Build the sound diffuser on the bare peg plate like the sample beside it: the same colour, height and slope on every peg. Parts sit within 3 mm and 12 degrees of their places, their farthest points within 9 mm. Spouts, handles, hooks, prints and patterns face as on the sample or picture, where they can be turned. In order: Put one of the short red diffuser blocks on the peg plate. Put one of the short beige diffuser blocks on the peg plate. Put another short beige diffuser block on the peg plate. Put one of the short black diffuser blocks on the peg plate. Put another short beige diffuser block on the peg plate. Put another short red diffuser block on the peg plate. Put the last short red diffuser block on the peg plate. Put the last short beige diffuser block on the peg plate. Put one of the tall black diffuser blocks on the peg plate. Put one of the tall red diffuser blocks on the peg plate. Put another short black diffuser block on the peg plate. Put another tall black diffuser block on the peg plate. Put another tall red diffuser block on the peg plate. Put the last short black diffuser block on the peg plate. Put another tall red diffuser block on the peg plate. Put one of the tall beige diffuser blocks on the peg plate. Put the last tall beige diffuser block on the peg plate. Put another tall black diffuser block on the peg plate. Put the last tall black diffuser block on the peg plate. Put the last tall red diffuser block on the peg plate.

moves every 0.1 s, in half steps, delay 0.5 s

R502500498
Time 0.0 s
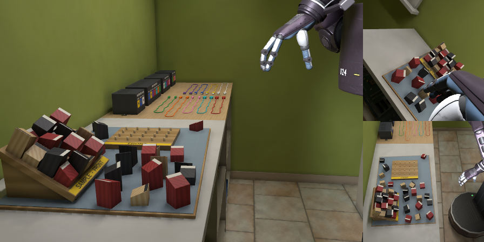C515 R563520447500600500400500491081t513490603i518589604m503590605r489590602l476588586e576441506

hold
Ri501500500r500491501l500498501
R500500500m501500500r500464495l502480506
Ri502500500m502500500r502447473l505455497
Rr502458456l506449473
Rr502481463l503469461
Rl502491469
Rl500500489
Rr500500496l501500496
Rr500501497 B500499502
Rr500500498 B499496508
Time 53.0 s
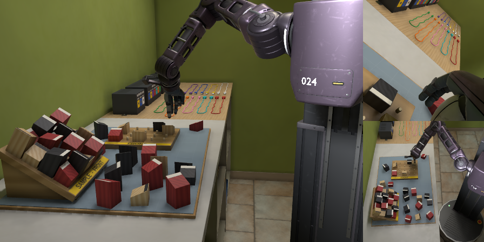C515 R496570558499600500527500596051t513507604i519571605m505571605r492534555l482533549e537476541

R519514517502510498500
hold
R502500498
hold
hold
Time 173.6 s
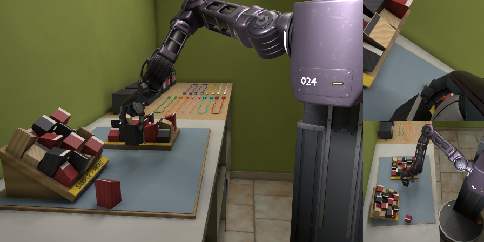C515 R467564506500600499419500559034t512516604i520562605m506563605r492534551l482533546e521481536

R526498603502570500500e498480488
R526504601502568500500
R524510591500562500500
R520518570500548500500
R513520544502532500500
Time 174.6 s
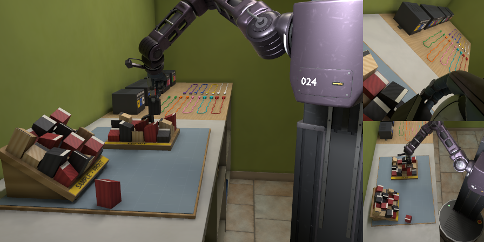C515 R479559553500600499513501599034t512516604i520562605m505563605r492535548l482535543e528471535

hold
R499498496
hold
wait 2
R501514496500502500500
R501528496498502502500
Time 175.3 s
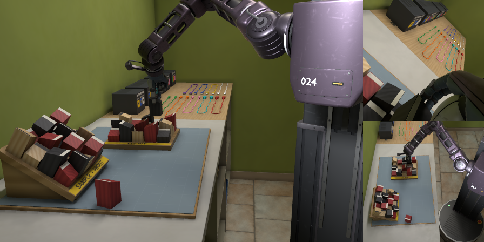C515 R479559553500600500514500599034t512516604i520562605m505563605r492535548l482535543e528471535

R502538498
R502536498
R502534498
R501532496
R502530498
R500528498
R500526498
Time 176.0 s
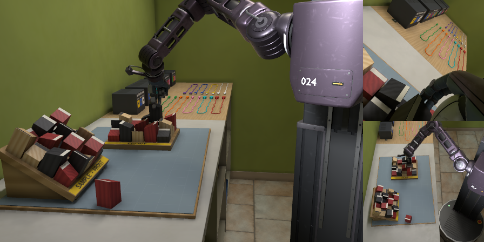C515 R479565553499600499515501599034t512516604i520562605m505563605r492535548l482535543e525474536

R502524498
R501522496
R501522496
R499524496
R499528496
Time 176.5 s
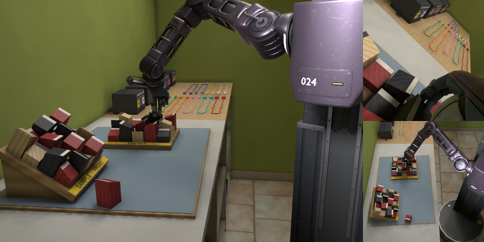C515 R479573553499600499515501599034t512516604i520562605m505563605r492535548l482535543e521479535

hold
R501516496
hold
hold
R499508496t501517497i499492499m500493499
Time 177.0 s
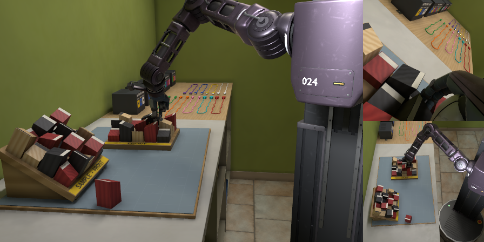C515 R479577553499600500515501599034t512516604i520562605m505562605r492535548l482535543e519481535

R499504496t500501500i500500501m500499500
R499502496t500498500i500502500m500502500
R501498496t500496500i500504500m500504500
Rt501491499i500509499m500509500r500500502l500500501
R501492496t501493500m500509500r500499503l501498502
R502480498t500496500i500504500m500504500l501498503
R501464496502498500500t500500501r500499505l500499502
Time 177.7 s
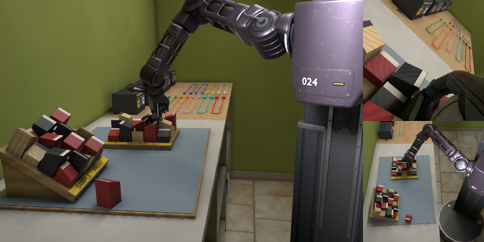C515 R479578553499600499515501599038t512514605i520564606m505564605r492535548l482535543e519482535

R499440484502490500500t500501500i500499500m500498500l500500502
R495426462502478498500
R490438429501456494500l500500501
R485460399500436490500r500500501l500500501e509480496
R480484376502420487500l500500501
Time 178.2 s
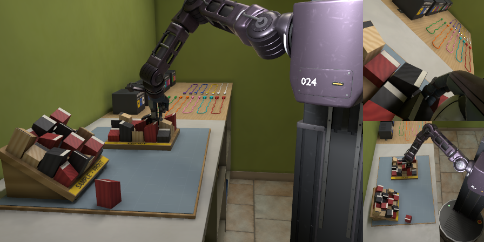C515 R479574553499600499514501599053t512506604i520572605m505572605r492534552l482533546e521479535

R478494364504412489500l500500501
R479500359506410489500l500500501
R481500359506410491500l500500501
R481500359506410491500l501500501e455516476
R481502359509410492500e447520469
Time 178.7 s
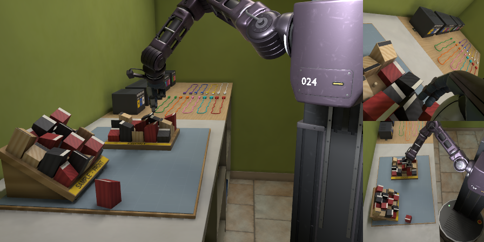C515 R477562538504600501481500598051t513507604i520571605m505571605r492533555l482533548e525472534

R481502357509408494500e448534473
R483502357509408496500l500500501
R483500359512408498500
R483502361512410500500
R483502359511410502500
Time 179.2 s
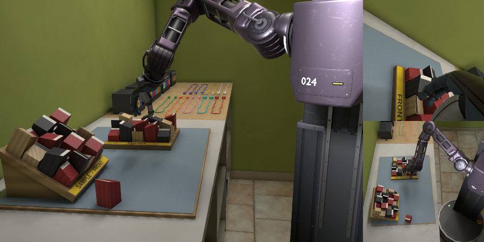C515 R471562505508599512419500558051t513507604i520571605m505571605r492533555l482533549e514475529

R484502365511414504500
R486500387509426504500
R491502410507442503500
R492502428503452504500
R494506428503454504500
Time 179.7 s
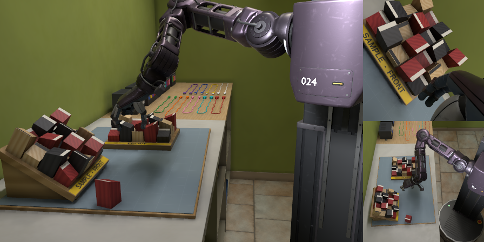C515 R466562472496597525401500485051t513507604i520571605m505571605r492533555l482533550e502491524

R490520414503444506500
R489538400505434507500
R490546416505444507500
R495542442503462506500
R499526474501482504500
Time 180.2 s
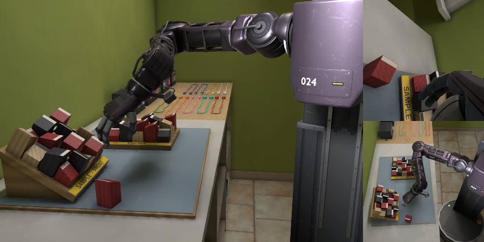C515 R462562446478595524426500433051t513507604i520571605m505571605r492533555l482533550e496509518

R502512489
hold
hold
hold
hold
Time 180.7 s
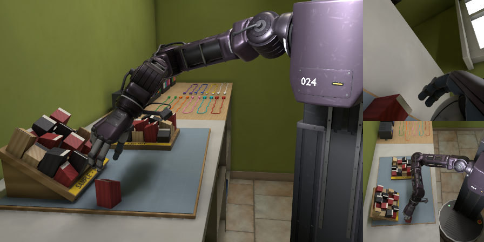C515 R459571429466593517457500410051t513507604i520571605m505571605r492533555l482533550e494524509

hold
R504498501
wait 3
R502514502
R502528502
R502542502
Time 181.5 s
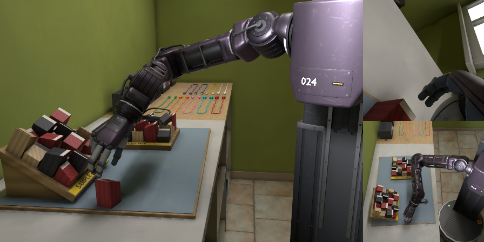C515 R460571429466593516457500410051t513507604i520571605m505571605r492533555l482533550e494524509

R502546500t500505500i500494500m500495500
R502540500
R502528500t500505500m500495500
R502514500t500504500i500495500m500495500
R504508499t500504500i500495500m500495500
